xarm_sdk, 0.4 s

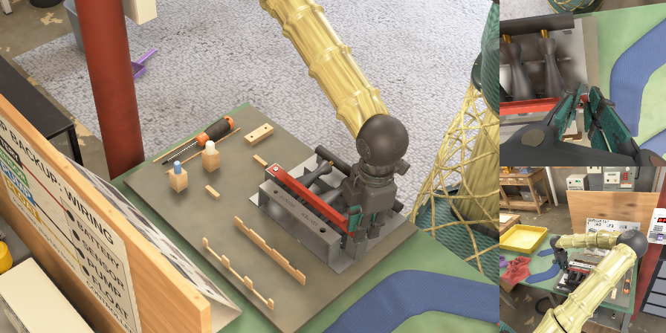R 669 -183 98, -1 -1 -100, 61 79 -1, 17. Camera 1481 71 1108, -59 -37 -72, -54 84 1
arm.set_servo_cartesian([669.0, -182.5, 97.8, -179.6, -0.1, 142.2])
arm.set_gripper_position(126)

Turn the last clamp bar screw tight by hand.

arm.set_servo_cartesian([667.2, -189.7, 96.8, -179.7, 0.0, 188.8])
arm.set_gripper_position(122)
